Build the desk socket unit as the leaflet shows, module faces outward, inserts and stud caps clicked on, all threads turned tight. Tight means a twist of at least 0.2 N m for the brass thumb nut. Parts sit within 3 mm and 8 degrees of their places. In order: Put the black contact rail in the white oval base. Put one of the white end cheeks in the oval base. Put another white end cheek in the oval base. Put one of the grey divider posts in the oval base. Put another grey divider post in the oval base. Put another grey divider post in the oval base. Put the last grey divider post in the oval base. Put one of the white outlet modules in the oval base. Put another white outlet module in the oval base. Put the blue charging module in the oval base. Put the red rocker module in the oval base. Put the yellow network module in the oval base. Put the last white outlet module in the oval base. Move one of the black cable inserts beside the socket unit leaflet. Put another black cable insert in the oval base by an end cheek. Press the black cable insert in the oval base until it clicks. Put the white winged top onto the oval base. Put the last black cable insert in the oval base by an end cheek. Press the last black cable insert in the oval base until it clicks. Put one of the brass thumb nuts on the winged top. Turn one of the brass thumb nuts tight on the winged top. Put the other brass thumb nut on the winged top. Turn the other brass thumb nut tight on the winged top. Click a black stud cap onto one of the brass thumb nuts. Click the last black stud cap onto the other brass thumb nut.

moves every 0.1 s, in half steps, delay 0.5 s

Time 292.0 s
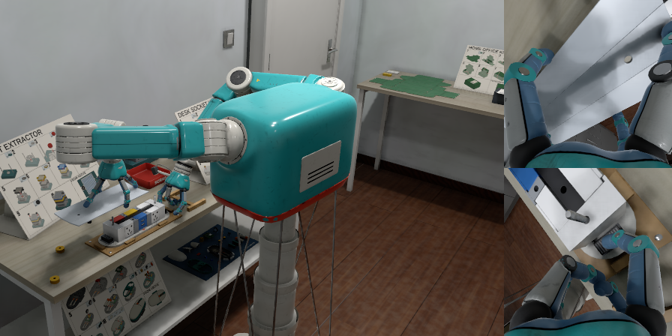C525 R437718641470586459548551571000t500518598i532500622m500519587r467500623e494623697 L400690604495600498557504582126t500592611i558500623m500402607r443500623e401618535

R487492510
hold
hold
R503474501
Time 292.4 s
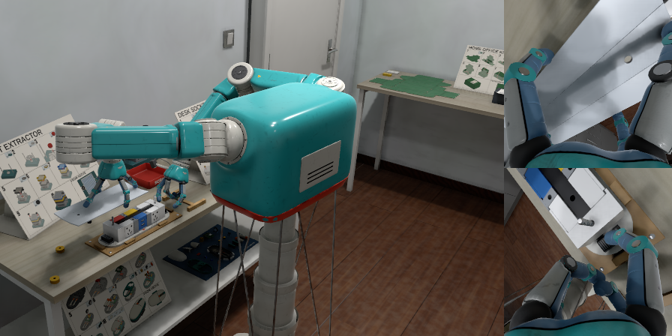C525 R434712643472586459550550571000t500518598i535500624m500519587r467500623e495621700 L400690604495600498557504582126t500592611i558500623m500402607r443500623e401618535

R509450506503496501500
R536448534511482503500 L502496499
R566460565519468505500
R582472583524462504500e545442561
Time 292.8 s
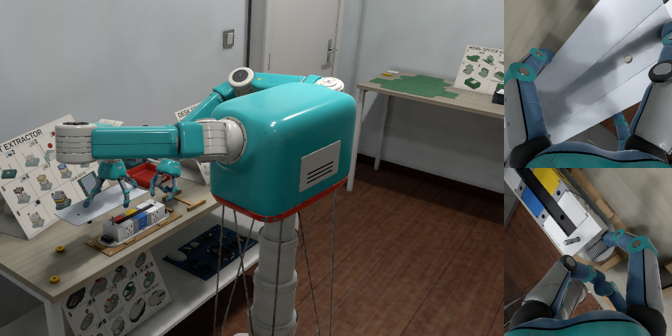C525 R429709646475587458552548570000t500518598i533500623m500519587r467500623e496625701 L400690604495600498557504582126t500592611i558500623m500402607r443500623e401618535

R590480588525458503500e549444557 L504496502
R590484588524456501500e556450557 L509502511
R591486589523456500500e559460553 L517504527
R589484591523456500500e560462547 L526508545
